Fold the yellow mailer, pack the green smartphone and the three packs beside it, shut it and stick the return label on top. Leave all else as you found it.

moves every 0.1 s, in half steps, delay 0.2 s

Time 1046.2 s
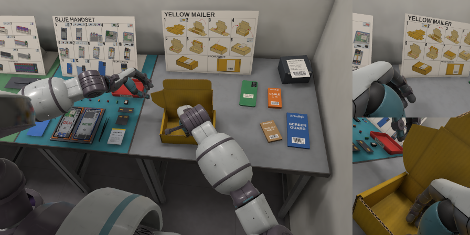C553 R490739418500600502483498599022t520537652i530580655m505580654e548708292 L449712452564577494491500400036t521471653i530414655m506414655e305675385

Rt501498501i500501500m501500500
Ri500501500
Rt502496501m500501500 L501502506
L501502508
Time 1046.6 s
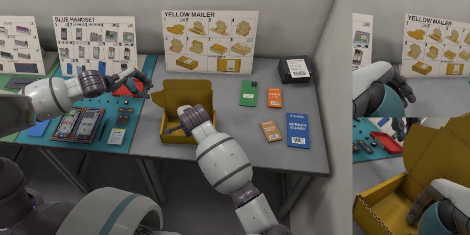C553 R490739418500600502483498599021t520538652i530580654m506580654e548708292 L449712452564577494491500400036t521471653i530414655m506414655e305675385

Rt502496502
Rt502496502
Rt502495502
hold
Rt503494502 L516502503
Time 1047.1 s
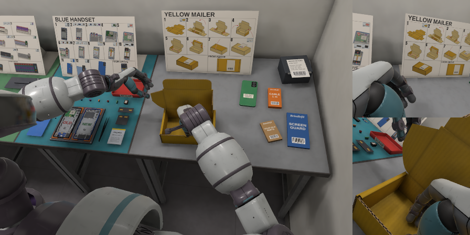C553 R491739418500600502483498599022t521538653i530580654m506581654e548708292 L449712453564577494491500400036t521471653i530414655m506414655e305675385

L540502501500502500500
L550502496
Rt503494502 L541504488
L524504480e512506503
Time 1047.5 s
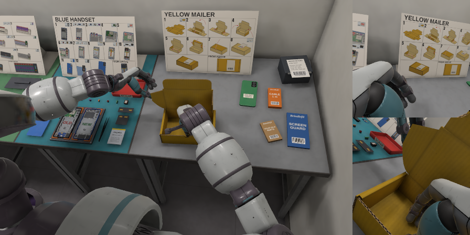C553 R491739418500600502483498599023t521537653i530580654m506581654e548708292 L456712452564577493490500401036t521471653i530414655m506414655e311677387

Rt502493502 L505504469500502500500
L499502464
R500528498 L500506458
L509506461
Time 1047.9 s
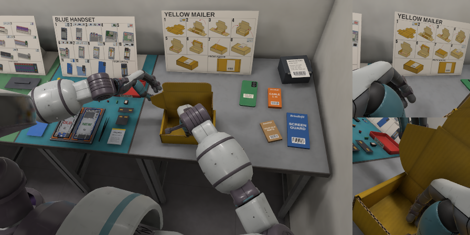C553 R491739418500600502483498599023t521537653i530580654m506580654e548707292 L458712445564577493489500401035t521469653i530414655m506414655e311679386

L517508462
L527506468
Rt503493502m500500501 L536504475t501506501
L543502482t502507501e535516511
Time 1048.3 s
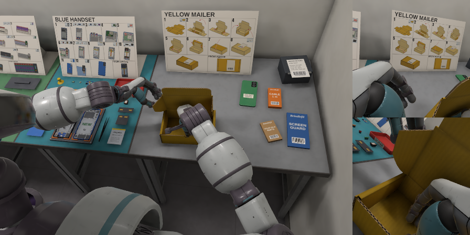C553 R491739418500600502483498599023t521537653i530580654m506580654e548707292 L461713437564577493489500401032t520466652i530414655m506414655e312683384

Rt503492501 L545502490t502507501e538512517
L544500500t502497501i500505500m500504500
L537500507t501495500i500506500m500505500
L531498507t501494500i500507500m500505500
